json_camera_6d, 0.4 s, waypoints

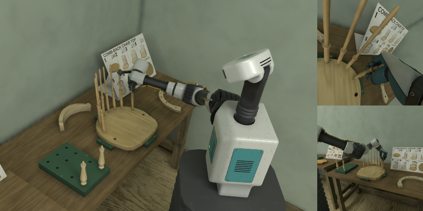R -145 -91 1885, -3 82 58, -31 -56 77, 3, tips 15 36 124, 24 57 126, 6 51 125, -10 43 56, -22 42 51. Base. Camera 1244, 12 -79 -60
{"arm": {"position": [-0.145, -0.091, 1.885], "rotation": [-0.949, 0.159, -0.273, -0.315, -0.557, 0.769], "gripper": 0.003, "thumb": [0.015, 0.036, 0.124], "index": [0.024, 0.057, 0.126], "middle": [0.006, 0.051, 0.125], "ring": [-0.010, 0.043, 0.056], "little": [-0.022, 0.042, 0.051]}, "base": [0.000, 0.000, 0.000]}

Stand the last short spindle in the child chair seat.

{"arm": {"position": [-0.145, -0.080, 1.892], "rotation": [-0.949, 0.159, -0.272, -0.314, -0.556, 0.769], "gripper": 0.000, "thumb": [0.016, 0.049, 0.119], "index": [0.021, 0.043, 0.120], "middle": [0.007, 0.051, 0.125], "ring": [-0.011, 0.042, 0.056], "little": [-0.022, 0.042, 0.051]}, "base": [0.000, 0.000, 0.000]}
